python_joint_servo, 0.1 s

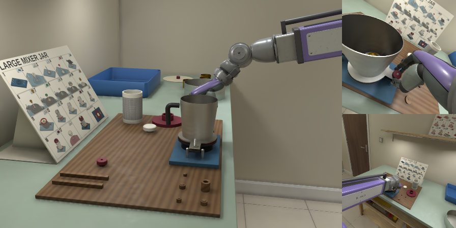R joints 13 76 34 18 -42 -12, 650 -74 76, 1 20 -98, 99 -13 -2, 20, tips 14 30 122, 24 65 123, 6 65 123, -8 29 70, -16 31 60. Torso joints 694. Base. Camera 707 933 406, 3 -95 -30, -100 -4 2
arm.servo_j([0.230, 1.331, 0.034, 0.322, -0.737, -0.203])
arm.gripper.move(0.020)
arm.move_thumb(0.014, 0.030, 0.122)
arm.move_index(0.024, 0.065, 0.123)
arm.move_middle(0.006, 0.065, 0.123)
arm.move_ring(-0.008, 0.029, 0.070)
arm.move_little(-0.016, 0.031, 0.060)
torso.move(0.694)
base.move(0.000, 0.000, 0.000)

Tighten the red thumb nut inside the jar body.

arm.servo_j([0.132, 1.323, 0.018, -0.142, -0.676, 0.537])
arm.gripper.move(0.005)
arm.move_thumb(0.017, 0.046, 0.116)
arm.move_index(0.022, 0.055, 0.121)
arm.move_middle(0.006, 0.056, 0.119)
arm.move_ring(-0.008, 0.028, 0.066)
arm.move_little(-0.016, 0.031, 0.057)
